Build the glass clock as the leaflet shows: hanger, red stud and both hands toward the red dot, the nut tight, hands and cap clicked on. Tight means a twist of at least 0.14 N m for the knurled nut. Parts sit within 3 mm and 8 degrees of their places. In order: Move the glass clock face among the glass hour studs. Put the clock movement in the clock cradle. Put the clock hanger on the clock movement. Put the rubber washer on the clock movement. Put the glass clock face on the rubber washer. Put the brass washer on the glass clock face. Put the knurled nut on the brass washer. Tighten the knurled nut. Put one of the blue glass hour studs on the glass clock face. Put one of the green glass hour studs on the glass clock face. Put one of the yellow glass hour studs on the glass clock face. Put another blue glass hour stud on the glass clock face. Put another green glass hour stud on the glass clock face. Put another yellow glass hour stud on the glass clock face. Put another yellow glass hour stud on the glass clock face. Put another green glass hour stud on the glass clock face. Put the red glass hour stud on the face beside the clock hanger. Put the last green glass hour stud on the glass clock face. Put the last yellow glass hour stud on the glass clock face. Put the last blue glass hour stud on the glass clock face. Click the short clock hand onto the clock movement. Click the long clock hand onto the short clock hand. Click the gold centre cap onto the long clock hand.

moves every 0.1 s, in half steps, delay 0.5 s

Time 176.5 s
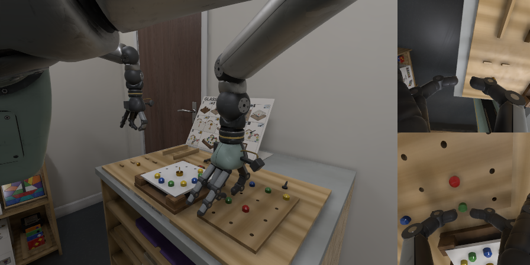C512 R520566361499600500418500442018t500481629i523602629m500517630r477603629e542463297 L433542458500600499575500434018t500519629i523397629m500483630r477398629e363448447

Rt500502498i500496503m500495497r500495504
Ri500493506m500496498r500494505
R501498498r500494505
R499488497i500494505r500494505
R496470498t500503499i500494504r500494505
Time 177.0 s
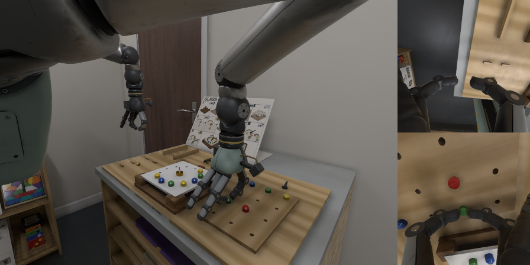C512 R520568361499600500418500442011t500484629i523602629m500512631r477603629e542464297 L433542458500600499575500434018t500519629i523397629m500483630r477398629e363448447

R493450501500504500500t500504499i500496503m500495498r500493505
R476434512500516500500
R450426528500534500500i500496502e481456533
R427436542500546500500i500498501r500496502e468438558
R412450550500554500500i500498501r500496502e465450574
